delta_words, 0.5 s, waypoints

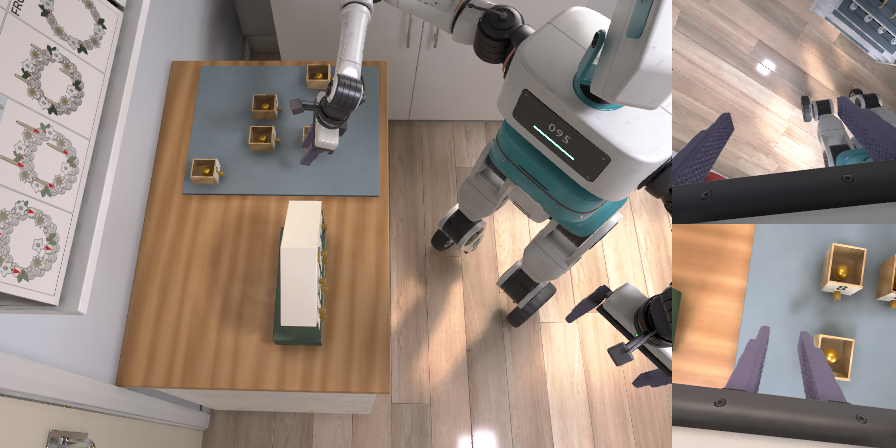R -112 1179 682, -38 93 1, 2 0 100, 36. L 414 943 169, 0 100 0, -65 0 76, 128. Base. Camera 2126, -3 92 39, 100 3 0

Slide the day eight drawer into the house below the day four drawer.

R left 55 down 25 away 81 tipaway 0 L right 0 tipaway 0
